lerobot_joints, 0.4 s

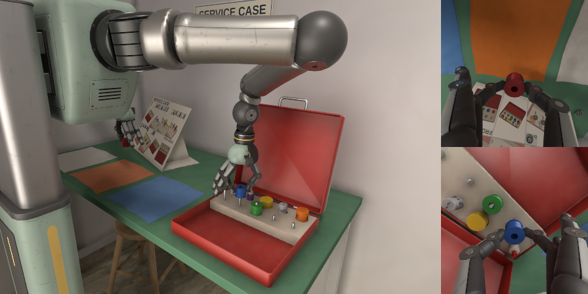R joints 99 71 -122 132 -70 -13 8, 341 -328 99, -1 1 -100, -76 65 2, 27, tips 0 -24 144, 23 82 144, 0 21 146, -23 78 145. L joints 101 60 -118 140 -74 -10 77, 329 261 137, 0 0 -100, 0 100 0, 27, tips 0 24 145, 23 -84 143, 0 -21 146, -23 -84 143. Torso joints 772. Base. Camera -306 -745 481, 75 58 -31, 62 -79 2
{"right_j1.pos": 98.7, "right_j2.pos": 71.3, "right_j3.pos": -122.4, "right_j4.pos": 131.6, "right_j5.pos": -69.7, "right_j6.pos": -12.8, "right_j7.pos": 7.6, "right_grip.pos": 21, "right_thumb_x.pos": 0.0, "right_thumb_y.pos": -23.6, "right_thumb_z.pos": 144.4, "right_index_x.pos": 23.0, "right_index_y.pos": 82.1, "right_index_z.pos": 143.8, "right_middle_x.pos": 0.0, "right_middle_y.pos": 21.2, "right_middle_z.pos": 146.2, "right_ring_x.pos": -23.0, "right_ring_y.pos": 78.4, "right_ring_z.pos": 145.1, "left_j1.pos": 101.2, "left_j2.pos": 60.2, "left_j3.pos": -118.3, "left_j4.pos": 140.4, "left_j5.pos": -73.7, "left_j6.pos": -10.3, "left_j7.pos": 77.3, "left_grip.pos": 22, "left_thumb_x.pos": 0.0, "left_thumb_y.pos": 23.6, "left_thumb_z.pos": 144.8, "left_index_x.pos": 23.0, "left_index_y.pos": -84.4, "left_index_z.pos": 142.9, "left_middle_x.pos": 0.0, "left_middle_y.pos": -21.4, "left_middle_z.pos": 146.1, "left_ring_x.pos": -23.0, "left_ring_y.pos": -84.4, "left_ring_z.pos": 142.9, "t1.pos": 771.8, "forward.pos": 0.0, "left.pos": 0.0, "turn_left.pos": 0.0}

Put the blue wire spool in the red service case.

{"right_j1.pos": 97.8, "right_j2.pos": 71.0, "right_j3.pos": -122.6, "right_j4.pos": 131.0, "right_j5.pos": -68.8, "right_j6.pos": -13.5, "right_j7.pos": 6.9, "right_grip.pos": 10, "right_thumb_x.pos": 0.0, "right_thumb_y.pos": -16.4, "right_thumb_z.pos": 142.4, "right_index_x.pos": 23.0, "right_index_y.pos": 81.7, "right_index_z.pos": 144.0, "right_middle_x.pos": 0.0, "right_middle_y.pos": 9.3, "right_middle_z.pos": 142.8, "right_ring_x.pos": -23.0, "right_ring_y.pos": 78.0, "right_ring_z.pos": 145.3, "left_j1.pos": 101.2, "left_j2.pos": 60.2, "left_j3.pos": -118.2, "left_j4.pos": 140.4, "left_j5.pos": -73.7, "left_j6.pos": -10.3, "left_j7.pos": 77.3, "left_grip.pos": 10, "left_thumb_x.pos": 0.0, "left_thumb_y.pos": 16.2, "left_thumb_z.pos": 142.8, "left_index_x.pos": 23.0, "left_index_y.pos": -88.8, "left_index_z.pos": 139.8, "left_middle_x.pos": 0.0, "left_middle_y.pos": -9.8, "left_middle_z.pos": 142.6, "left_ring_x.pos": -23.0, "left_ring_y.pos": -88.8, "left_ring_z.pos": 139.8, "t1.pos": 771.8, "forward.pos": 0.0, "left.pos": -0.1, "turn_left.pos": 0.0}
